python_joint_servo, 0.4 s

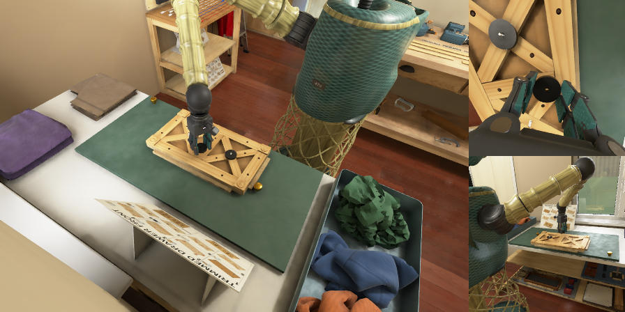R joints 124 35 39 110 -71 -54 -21, 701 -182 104, 1 0 -100, 98 -20 1, 46. Torso joints 614. Base. Camera 1118 338 825, -50 -41 -76, -69 72 7
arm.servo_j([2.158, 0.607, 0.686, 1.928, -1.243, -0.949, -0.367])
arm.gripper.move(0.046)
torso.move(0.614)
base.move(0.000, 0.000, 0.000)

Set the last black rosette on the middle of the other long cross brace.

arm.servo_j([2.228, 0.759, 0.596, 1.985, -1.288, -0.978, -0.421])
arm.gripper.move(0.037)
torso.move(0.613)
